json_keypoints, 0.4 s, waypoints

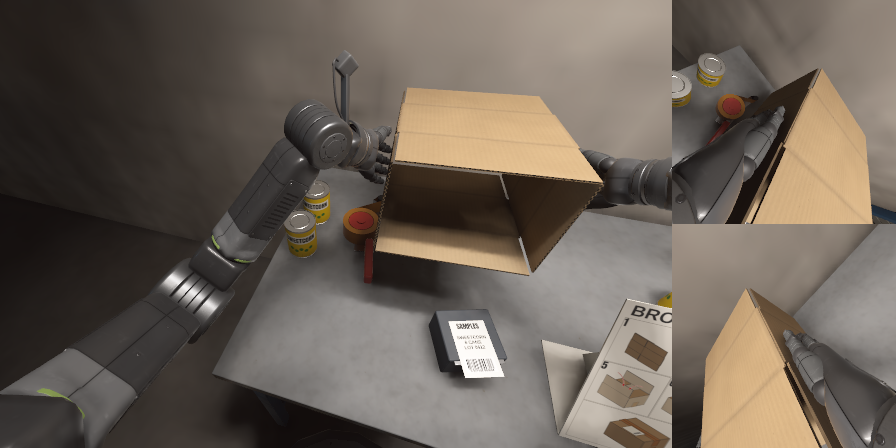R 516 -286 395, 40 88 -24, 64 -46 -61, 29, tips 56 104 74, 27 143 97, 4 153 102, -18 145 98, -39 121 87. L 542 -100 394, 15 -96 -23, -74 -26 61, 30, tips 56 -104 74, 27 -144 97, 4 -154 101, -18 -146 97, -40 -123 85. Base. Head 5 47. Camera 73 5 705, 68 6 -73, 9 -100 0
{"right": {"points": [467.9, -391.7, 424.0, 500.3, -274.5, 410.0, 532.0, -297.1, 380.1], "thumb": [55.6, 104.1, 74.1], "index": [26.6, 143.3, 96.5], "middle": [4.1, 153.2, 101.8], "ring": [-17.8, 144.6, 97.6], "little": [-39.3, 121.3, 87.4]}, "left": {"points": [524.3, 15.0, 421.8, 523.2, -106.9, 409.0, 560.6, -93.7, 378.2], "thumb": [55.8, -103.6, 74.1], "index": [26.7, -143.7, 97.0], "middle": [4.3, -153.9, 101.2], "ring": [-17.7, -145.5, 97.2], "little": [-39.5, -122.9, 84.6]}, "base": [0.0, 0.0, 0.000], "head": [0.089, 0.820]}

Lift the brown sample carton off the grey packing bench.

{"right": {"points": [469.0, -389.5, 422.3, 504.3, -274.7, 405.5, 526.6, -289.8, 384.5], "thumb": [55.4, 104.1, 74.2], "index": [26.6, 139.9, 100.5], "middle": [5.1, 147.1, 108.8], "ring": [-18.0, 144.1, 97.2], "little": [-39.8, 122.7, 84.7]}, "left": {"points": [524.1, 10.4, 421.3, 521.8, -111.2, 409.3, 556.9, -100.1, 380.6], "index": [26.7, -143.5, 96.2], "middle": [5.4, -147.2, 108.5], "ring": [-17.7, -141.8, 101.0], "little": [-39.5, -122.8, 84.7]}, "base": [1.1, 5.8, -0.005]}
